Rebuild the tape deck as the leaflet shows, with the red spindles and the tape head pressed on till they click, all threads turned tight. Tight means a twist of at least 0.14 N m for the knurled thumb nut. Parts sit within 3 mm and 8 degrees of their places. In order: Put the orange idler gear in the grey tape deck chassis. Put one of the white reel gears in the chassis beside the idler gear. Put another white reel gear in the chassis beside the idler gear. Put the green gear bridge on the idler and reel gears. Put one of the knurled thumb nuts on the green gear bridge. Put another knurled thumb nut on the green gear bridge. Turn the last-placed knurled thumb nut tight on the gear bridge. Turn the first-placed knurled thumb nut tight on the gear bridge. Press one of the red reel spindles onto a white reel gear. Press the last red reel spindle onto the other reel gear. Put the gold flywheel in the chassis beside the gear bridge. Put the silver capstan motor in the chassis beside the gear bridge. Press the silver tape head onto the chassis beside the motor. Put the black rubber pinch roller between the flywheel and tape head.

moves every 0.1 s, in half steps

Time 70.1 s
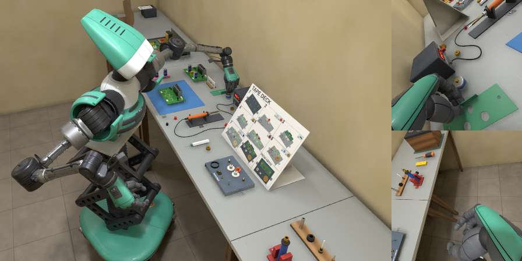C537 R464723460554561558529551419015t515526624i515568625m507544574r490541566l478539559e361722483 L558767711500600500462500593000t515462625i524447626m507447626r490460566l479461560e479699701

L500464500t501489496m499501498r500500497l501500497
L500450500i499502499m499503499
L502442500t501492497i499504498r500500497l501499497
L500458500i499505498m500504498r500500497l501500497
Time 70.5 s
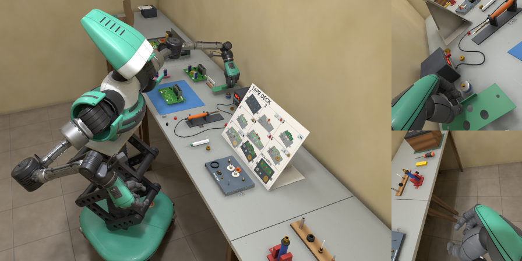C537 R464723460554561558529551419015t515526624i515568625m507544574r490541566l478539559e361722483 L558758711500600500463500593000t515459624i523445625m506445625r490460563l479461557e477699702

Lr500500497
Lm500504498r500500497l500500498
hold
L500494498m500503499r500500497l500500498
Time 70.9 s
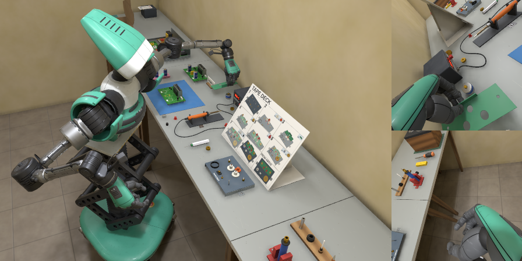C537 R464723460554561558529551419015t515526624i515568625m507544574r490541566l478539559e361722483 L557756711500600500463500593000t515459624i523446625m506446625r491460560l479460554e477699702

L502470496500496500500
L501444490500494500500t500492498r499499498l500499498
L497426470498488500500
L493420448498484500500
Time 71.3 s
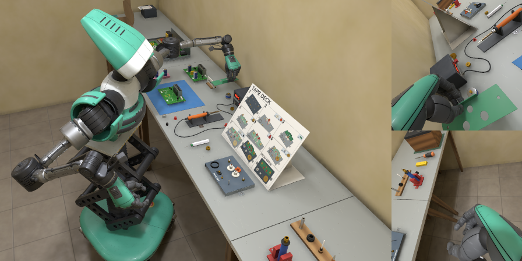C537 R464723460554561558529551419015t515526624i515568625m507544574r490541566l478539559e361722483 L558748710500600500460500592000t515459624i523446625m506446625r490460557l479460552e473699704

L489428423498480500500i500503499r500499499l500499499
L487444405498478500500
L485458395498476502500
L484466391498476502500i499504499r500498499
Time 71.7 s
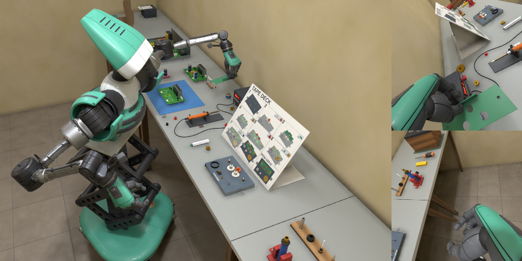C537 R464723459554561558529551419015t515526624i515568625m507544574r490541566l478539559e361722483 L554734691499600499445500584000t515459624i524446625m507446625r490459556l478459551e464704707

L484468389496474500500
L484468389496472500500
L484468389496472502500
L484470389496472502500
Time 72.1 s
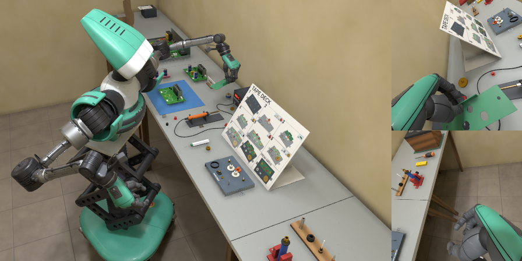C537 R464723460554561558529551419015t515526624i515568625m507544574r490541566l478539559e361722483 L551728671499600498432500573000t515459624i524446625m507446625r490457556l478459551e460704708

L484472389496470502500
L486472389496470500500
L488474389498468502500
L488478389498468502500
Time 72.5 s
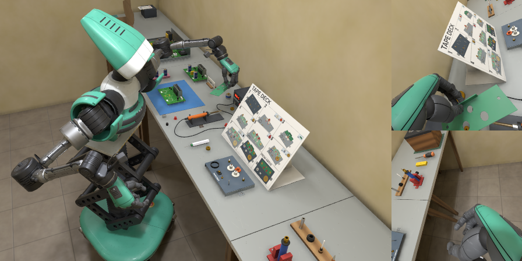C537 R464723460554561558529551419015t515526624i515568625m507544574r490541566l478539559e361722483 L548722646497600497417500555000t515459624i524446625m507446625r490457556l478459551e465701707

L490484386496468502500
L494488386496468502500
L496492386496468502500
L498498386498466502500
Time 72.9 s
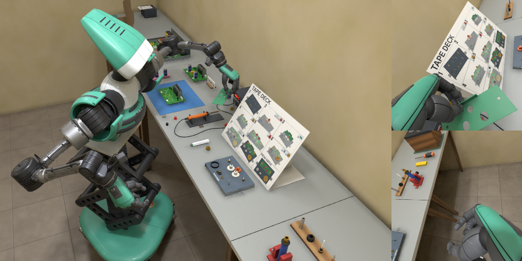C537 R464723460554561558529551419015t515526624i515568625m507544574r490541566l478539559e361722483 L546720622496600495406498535000t515459624i524446625m507446625r490457556l478459551e479694701

Re500500500 L500502386498466502500e593452436
L502508385498468504500e592448424
L506512387498468502500e588450410
L508520389498468502500
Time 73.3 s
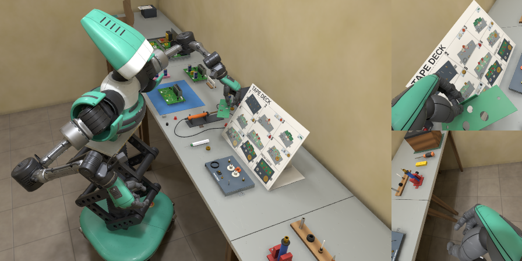C537 R464723459554561558529551419015t515526624i515568625m507544574r490541566l478539559e361722483 L547722599495600493401496513000t515459624i524446625m507446625r490457556l478459551e498684686

L510526391498470502500
L513532392498470504500
L514534392498472502500e556484381
L517536394498472502500e545490374
